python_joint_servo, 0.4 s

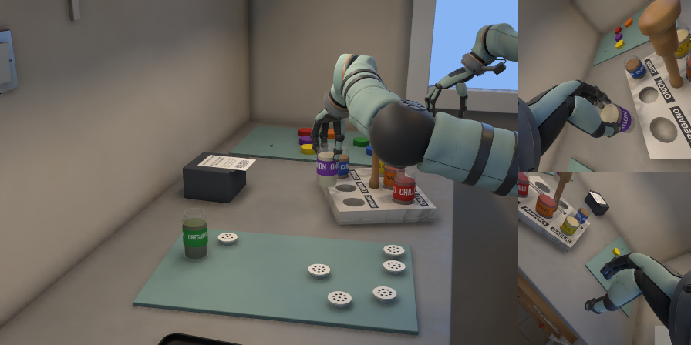R joints 89 70 -51 85 117 -82 22, 631 -239 146, 0 0 -100, 80 61 0, 54, tips 13 6 105, 20 72 105, 5 73 105. L joints 106 65 -77 87 104 -73 53, 655 188 136, -1 0 -100, -96 28 0, 36, tips 13 -13 104, 21 -62 105, 5 -63 105. Torso joints 157. Base. Camera -95 1113 530, 67 -65 -35, -70 -72 -1
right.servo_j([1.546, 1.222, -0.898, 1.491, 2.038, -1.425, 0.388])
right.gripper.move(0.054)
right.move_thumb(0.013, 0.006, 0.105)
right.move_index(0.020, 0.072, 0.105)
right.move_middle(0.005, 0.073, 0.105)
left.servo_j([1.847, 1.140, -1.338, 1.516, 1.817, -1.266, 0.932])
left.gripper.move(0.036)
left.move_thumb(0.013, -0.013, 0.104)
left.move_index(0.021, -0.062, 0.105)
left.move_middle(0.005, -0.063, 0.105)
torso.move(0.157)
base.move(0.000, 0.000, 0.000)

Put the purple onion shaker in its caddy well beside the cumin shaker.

right.servo_j([1.547, 1.223, -0.898, 1.494, 2.038, -1.424, 0.390])
right.gripper.move(0.055)
right.move_thumb(0.013, 0.005, 0.105)
left.servo_j([1.869, 0.949, -1.375, 1.460, 1.700, -1.265, 1.111])
left.gripper.move(0.022)
left.move_thumb(0.014, -0.034, 0.100)
left.move_index(0.019, -0.052, 0.103)
left.move_middle(0.005, -0.052, 0.102)
